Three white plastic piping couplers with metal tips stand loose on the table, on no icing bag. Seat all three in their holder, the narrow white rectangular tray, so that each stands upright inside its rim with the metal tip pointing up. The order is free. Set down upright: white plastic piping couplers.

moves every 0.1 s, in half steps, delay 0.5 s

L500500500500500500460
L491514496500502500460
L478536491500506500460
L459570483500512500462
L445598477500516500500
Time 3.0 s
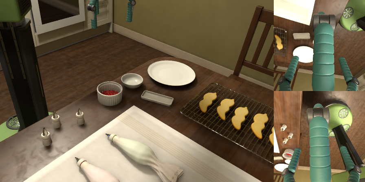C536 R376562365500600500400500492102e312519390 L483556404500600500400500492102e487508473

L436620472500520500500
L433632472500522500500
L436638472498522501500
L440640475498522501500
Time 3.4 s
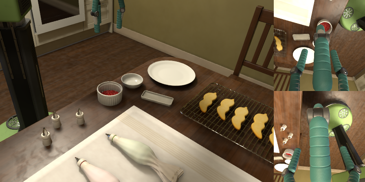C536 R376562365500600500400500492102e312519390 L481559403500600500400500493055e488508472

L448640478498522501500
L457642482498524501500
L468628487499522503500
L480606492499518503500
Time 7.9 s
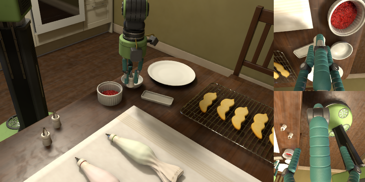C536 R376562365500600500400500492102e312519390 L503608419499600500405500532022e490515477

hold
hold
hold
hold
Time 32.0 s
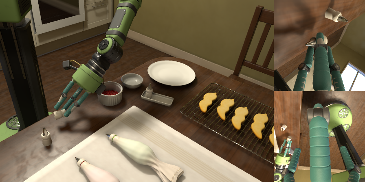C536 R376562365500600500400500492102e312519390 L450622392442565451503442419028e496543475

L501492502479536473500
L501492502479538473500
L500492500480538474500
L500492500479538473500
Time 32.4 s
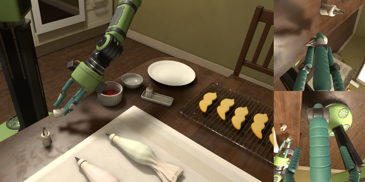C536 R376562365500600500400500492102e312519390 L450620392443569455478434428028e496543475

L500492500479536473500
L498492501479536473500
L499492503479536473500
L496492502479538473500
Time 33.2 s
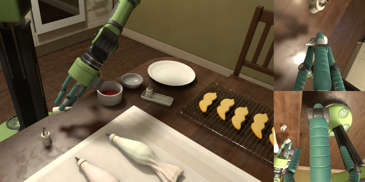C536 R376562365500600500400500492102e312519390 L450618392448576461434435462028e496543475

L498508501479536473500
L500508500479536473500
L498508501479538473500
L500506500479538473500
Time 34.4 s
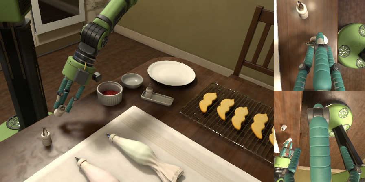C536 R376562365500600500400500492102e312519390 L449619393460583462409470530028e496543474

L500506500481532476500
L502506499480536474500
L501506502479538473500
L503506501479538473500
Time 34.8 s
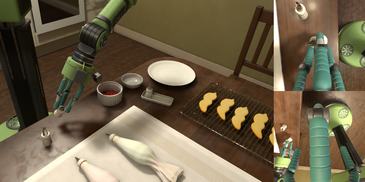C536 R376562365500600500400500492102e312519390 L449620393461584462409473532028e496543474

L500506500479538473500
L502506499479536473500
L500506500479536473500
L502506499479536473500
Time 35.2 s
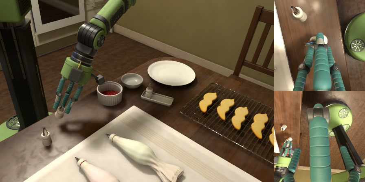C536 R376562365500600500400500492102e312519390 L450620392465584460414487549028e496543474

L502506499479536473500
L500506500480536474500
L500506500486526482500
hold
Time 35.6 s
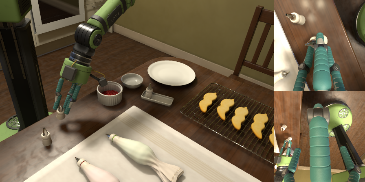C536 R376562365500600500400500492102e312519390 L450621393469585457425506566028e496543474

L500504500
L500504500499502498500
L500506500
hold
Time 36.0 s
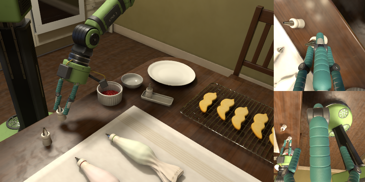C536 R376562365500600500400500492102e312519390 L450622392473584453442524578028e496543474

L500506500
hold
L500506500
hold
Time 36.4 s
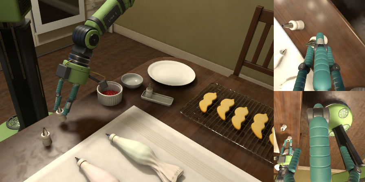C536 R376562365500600500400500492102e312519390 L450623392473584453446528580028e496543474

L500504500
L500504500
L500504500
L500504500
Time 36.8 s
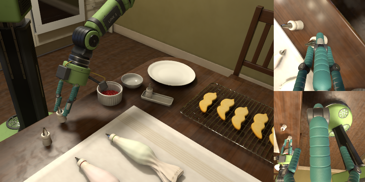C536 R376562365500600500400500492102e312519390 L450624392473584453446528580028e496544474

L500504500
L500504500
L500504500
L500504500
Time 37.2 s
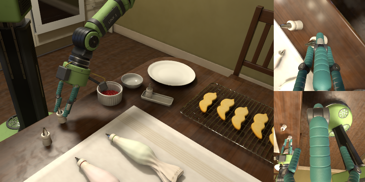C536 R376562365500600500400500492102e312519390 L450625392473584453446528580028e496544473

hold
L500502500
L500502500
L500504500
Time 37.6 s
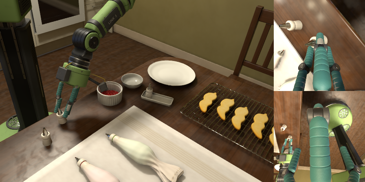C536 R376562365500600500400500492102e312519390 L450625392473584453446528580028e496544473

hold
hold
L500502500
L500502500
hold
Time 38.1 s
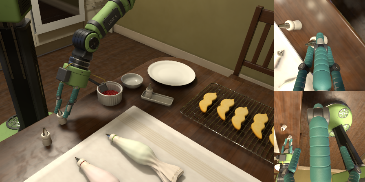C536 R376562365500600500400500492102e312519390 L450626392473584453446528580028e496545473

L500502500
hold
L500502500
L500502500
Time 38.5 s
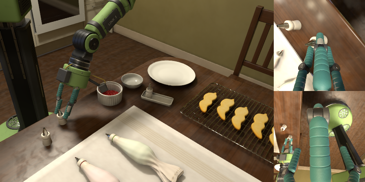C536 R376562365500600500400500492102e312519390 L450626392473584453446528580028e496545473

hold
L500502500
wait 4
L500502500
hold
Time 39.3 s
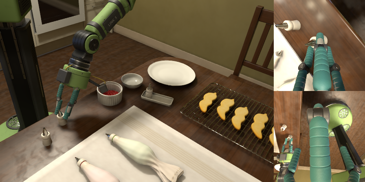C536 R376562365500600500400500492102e312519390 L450627392473584453446528580028e496545473

hold
hold
hold
L500502500500500500510
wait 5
L500494500500500500507
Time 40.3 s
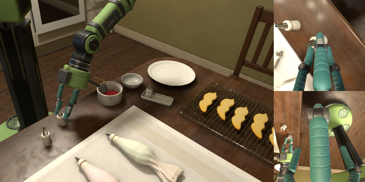C536 R376562365500600500400500492102e312519390 L450627392473584452446528580029e496545473

L500486500
L500478500
L500470500
L500464500
L500458500502500499500
L500454500514498493500
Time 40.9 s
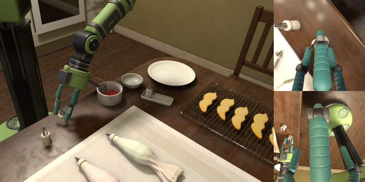C536 R376562365500600500400500492102e312519390 L450627392473584452446528580038e496545472

L501454502528496485500
L499458498539494480500
L498466496544492477500
L495480491546492476500
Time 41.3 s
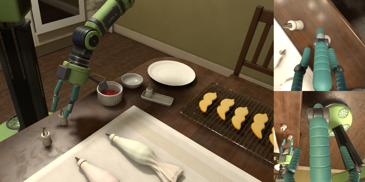C536 R376562365500600500400500492102e312519390 L450623392473584452446528580045e496543474

L494490488548492475500
L494498488548494475500
L493500490546494476500e467552389
L495500494534496482500
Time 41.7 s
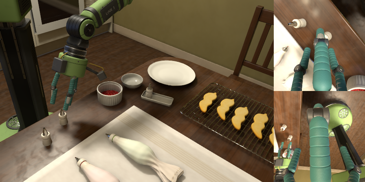C536 R376562365500600500400500492102e312519390 L450616393479590462446522581045e496544472

hold
hold
L501500502
hold
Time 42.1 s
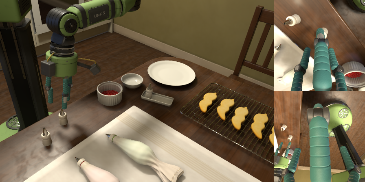C536 R376562365500600500400500492102e312519390 L449613391492599485445508583045e494555456

hold
L504522503
L505544504
L505566506
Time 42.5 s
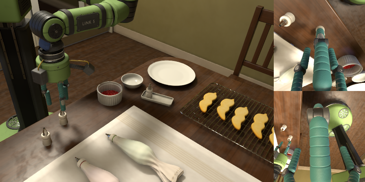C536 R376562365500600500400500492102e312519390 L448613390500600500443500582045e490558446

L504574503
L501566502
L498552501
L498532501
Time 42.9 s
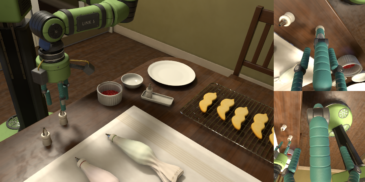C536 R376562365500600500400500492102e312519390 L448614390500600500443500582045e490559446

hold
hold
L501502502500500500475
hold
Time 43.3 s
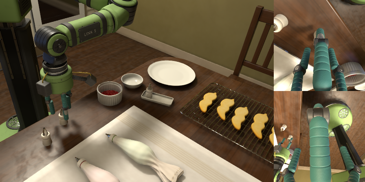C536 R376562365500600500400500492102e312519390 L449625391500600500443500582045e490562447

hold
hold
L500500500500500500495
hold
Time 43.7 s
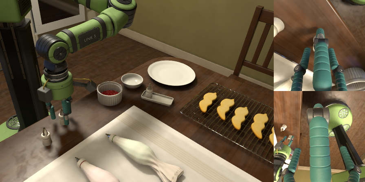C536 R376562365500600500400500492102e312519390 L449629391500600500443500582045e490563447

hold
L500476500
L502448499
L513414504500496500500
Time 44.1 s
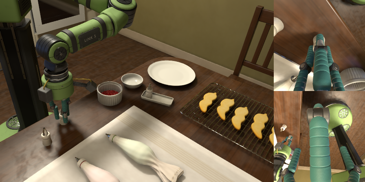C536 R376562365500600500400500492102e312519390 L449629391500600500443500582023e490563448

L529396512500490500500
L557404527500484500500
L587424541500478500500
L610454551502476499500
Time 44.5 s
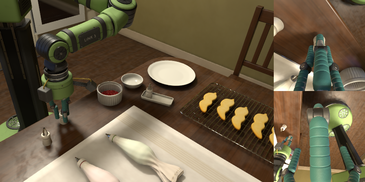C536 R376562365500600500400500492102e312519390 L449627391500600500443500582022e490563448

L622476556502474499500
L627492558500474500500
L628498560500472500500
L630500559500472500500
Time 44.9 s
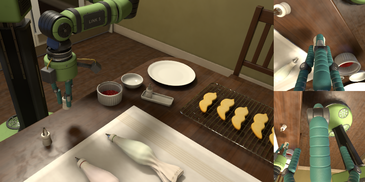C536 R376562365500600500400500492102e312519390 L454612393500600500439500579022e492557451

L630500559499472498500
L630500559499474498500
L629500562501474497500
L628500560502474499500e491472543
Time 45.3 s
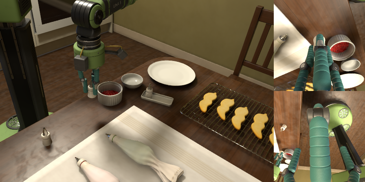C536 R376562365500600500400500492102e312519390 L473608402500600500428500570022e496547466

L628500560502474499500e492484533
L626504556500474500500
L618510554499474498500
L596518545499478498500
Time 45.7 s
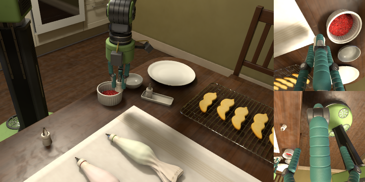C536 R376562365500600500400500492102e312519390 L494608412500600500419500558022e495537479

L569524534499482498500
L540520520
L520512508502494499500
L505504502
